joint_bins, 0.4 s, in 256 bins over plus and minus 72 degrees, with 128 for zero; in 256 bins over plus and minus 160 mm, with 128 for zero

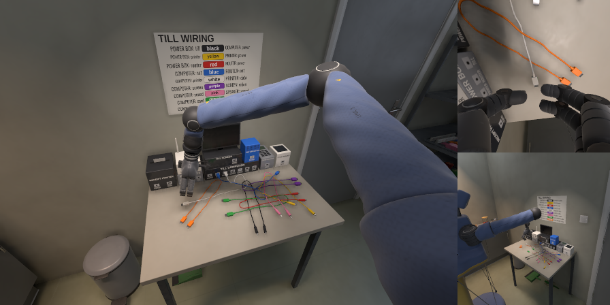R joints 105 27 -114 99 -59 11 -2, 796 -30 895, 4 20 -98, -97 24 1, 22, tips 0 -23 159, 15 21 160, -15 21 160. Torso joints 656. Base. Head -17 32. Camera 143 -30 1493, 81 -25 -54, -29 -96 0

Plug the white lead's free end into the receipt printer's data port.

128 127 128 128 128 128 126 36 128 128 128 128 128 128 128 128 128 128 128 128 128 128 128
